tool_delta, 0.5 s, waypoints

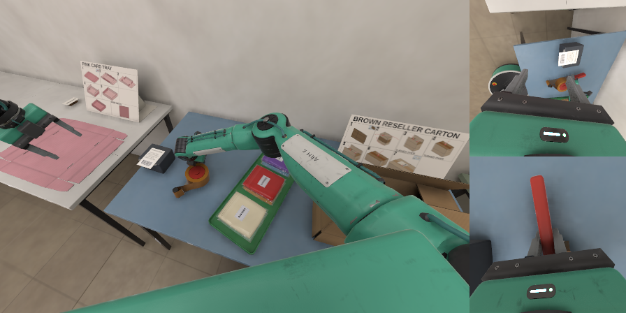R -182 681 561, 8 91 42, 98 0 -18, 22. L -534 385 386, 21 95 23, 50 -30 81, 81. Base. Head -11 49. Camera 699, 0 75 66, 100 0 0

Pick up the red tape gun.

R536499423500499500478 L500500500 B500500500
